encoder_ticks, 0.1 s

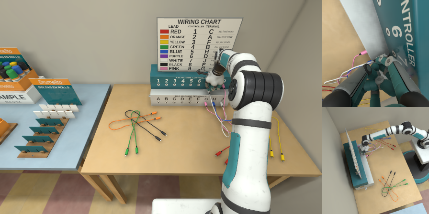R joints 10 40 69 1 59 66, 754 -120 974, 20 -1 -98, 23 -97 6, 14, tips 0 24 107, 12 -4 147, 7 10 147, 4 -7 127, 23 9 81. Torso joints 608. Base. Head 0 45. Camera 25 186 1557, 71 0 -71, 0 -100 0
2166,2508,2831,2065,2723,2795,14,0,24,107,12,-4,147,7,10,147,4,-7,127,23,9,81,608,0,0,2048,2049,2560

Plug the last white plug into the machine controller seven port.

2168,2484,2875,2070,2678,2781,23,0,28,100,12,-3,147,8,10,147,10,-14,116,20,7,93,609,0,0,2048,2048,2560
